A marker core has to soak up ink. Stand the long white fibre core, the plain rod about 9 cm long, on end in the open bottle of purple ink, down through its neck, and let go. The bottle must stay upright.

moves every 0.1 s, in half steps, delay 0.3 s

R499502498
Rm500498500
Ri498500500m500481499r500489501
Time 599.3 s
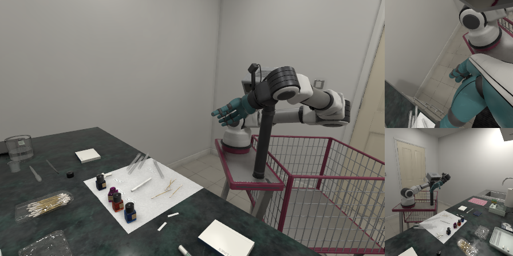C517 R523537417413549513532534589096t515488623i521606624m504606625r487607622e635534434

Ri496500500m500456485r500458494
Ri495500500m502446462r502437467
Rm502461457r503451448
Ri498500500m502484470r502480459
Rr501497481
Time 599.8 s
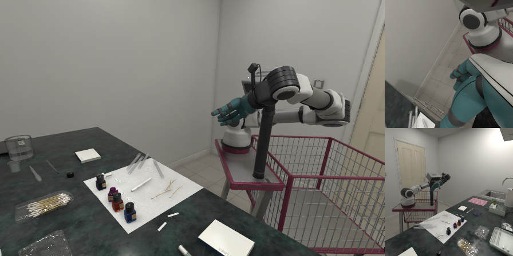C517 R523537417413549512532534589080t515488623i517606624m504560608r488560612e635534434

Rm500499494r500499493
Rt500501500i500499500m500500496r500500495
R498494488499492498500t500512501i500489501m500500497r500501496
R498480478493480498500t500515501i500487501
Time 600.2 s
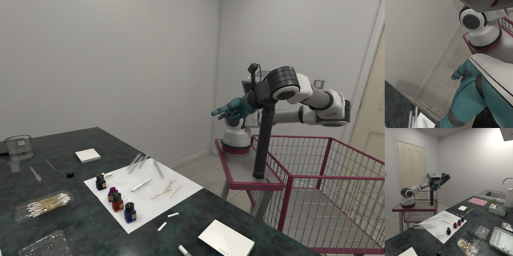C517 R523537417413549513532534589072t515488623i515605624m506544576r490539569e635534434

R497468471490472498500t500513498i500485494
R498460468489466496500t500511492i500486486
R498454468489464496500t501512484i501487484
R498452468487462497500t501510485i501490489
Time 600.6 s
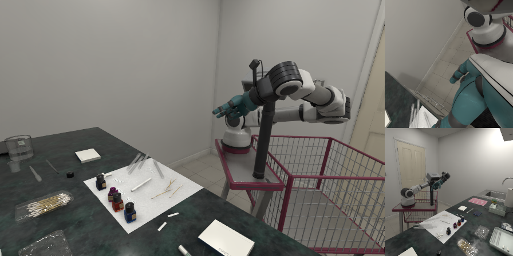C517 R522532413414550497519538591046t515504623i515587621m506544574r490540566e637529437

R496452470489462499500t500511490i501490496
R497450471487462500500t500511496i501490499
R497450474487462500500t501512499i501489500
R497446477486462501500t501509500i500495500
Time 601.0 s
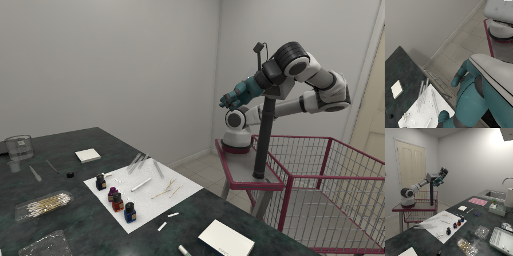C517 R522521406419551470495545589024t516519607i517572608m506544574r490540566e639517447

R495446478486464501500i501496500
R494446479487464503500t500504500i500498500e493438562
R491446482488464504500t500500498i501492497m500500499r500500499
R489444486487464506500t501500500i500499500m500500501r500499500
